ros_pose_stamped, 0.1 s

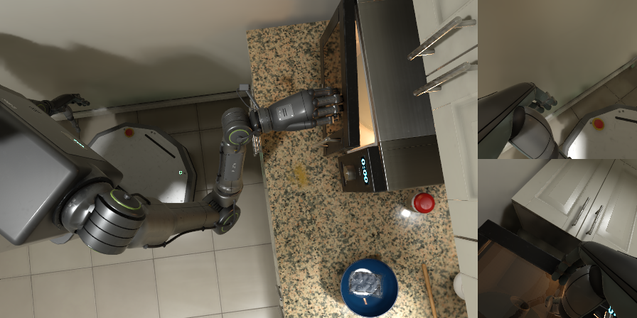R 609 -473 1141, 67 -50 -54, 40 -37 84, 30, tips 18 32 148, 25 79 150, 5 80 149, -15 80 145, -33 82 130. L 125 293 489, -13 -47 -87, -76 -51 39, 114, tips 18 13 147, 25 -124 148, 5 -125 149, -15 -125 145, -33 -123 122. Camera 286 -435 2098, 6 5 -100, 61 -79 0
right_pose: {position: {x: 0.6088, y: -0.4730, z: 1.1411}, orientation: {x: 0.797, y: 0.369, z: 0.229, w: 0.421}}
right_gripper: {position: 0.0297}
right_thumb: {thumb_x: 0.0183, thumb_y: 0.0320, thumb_z: 0.1480}
right_index: {index_x: 0.0248, index_y: 0.0792, index_z: 0.1495}
right_middle: {middle_x: 0.0048, middle_y: 0.0798, middle_z: 0.1493}
right_ring: {ring_x: -0.0151, ring_y: 0.0802, ring_z: 0.1448}
right_little: {little_x: -0.0327, little_y: 0.0824, little_z: 0.1302}
left_pose: {position: {x: 0.1249, y: 0.2926, z: 0.4891}, orientation: {x: 0.868, y: -0.427, z: 0.046, w: 0.250}}
left_gripper: {position: 0.1142}
left_thumb: {thumb_x: 0.0181, thumb_y: 0.0126, thumb_z: 0.1470}
left_index: {index_x: 0.0251, index_y: -0.1243, index_z: 0.1483}
left_middle: {middle_x: 0.0048, middle_y: -0.1247, middle_z: 0.1491}
left_ring: {ring_x: -0.0149, ring_y: -0.1253, ring_z: 0.1446}
left_little: {little_x: -0.0335, little_y: -0.1232, little_z: 0.1223}

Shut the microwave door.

right_pose: {position: {x: 0.6107, y: -0.4976, z: 1.1414}, orientation: {x: 0.790, y: 0.362, z: 0.233, w: 0.436}}
right_gripper: {position: 0.0296}
right_middle: {middle_x: 0.0048, middle_y: 0.0798, middle_z: 0.1494}
right_ring: {ring_x: -0.0152, ring_y: 0.0798, ring_z: 0.1449}
right_little: {little_x: -0.0329, little_y: 0.0825, little_z: 0.1302}
left_pose: {position: {x: 0.1248, y: 0.2928, z: 0.4891}, orientation: {x: 0.868, y: -0.427, z: 0.047, w: 0.250}}
